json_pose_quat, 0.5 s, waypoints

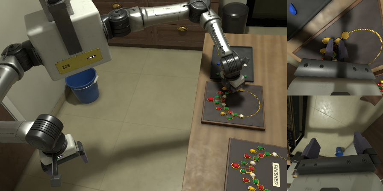R 603 -151 1054, 0 0 -100, 0 -100 0, 94. L 442 603 844, -3 26 -96, 99 13 0, 13. Camera 1068 -1 1742, -65 18 -74, 40 91 -13
{"right": {"position": [0.603, -0.151, 1.054], "rotation": [0.000, 1.000, 0.000, 0.000], "gripper": 0.094}, "left": {"position": [0.442, 0.603, 0.844], "rotation": [0.100, -0.655, -0.744, -0.087], "gripper": 0.013}}

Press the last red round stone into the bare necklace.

{"right": {"position": [0.603, -0.150, 1.054], "rotation": [0.000, 1.000, -0.001, 0.000]}, "left": {"position": [0.442, 0.604, 0.844], "rotation": [0.100, -0.655, -0.744, -0.086], "gripper": 0.029}}
